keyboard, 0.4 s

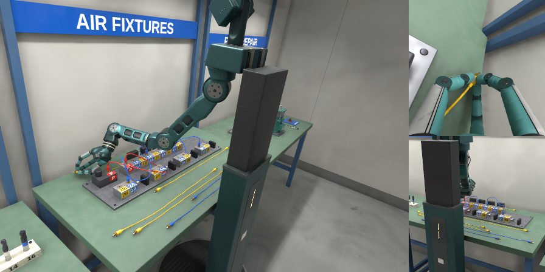R -503 692 1004, -76 56 -34, -61 -42 68, 7, tips 0 -14 152, 6 3 149, -13 7 152. Base. Camera 730, 5 41 91, 99 -12 0

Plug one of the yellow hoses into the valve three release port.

> r15 x7
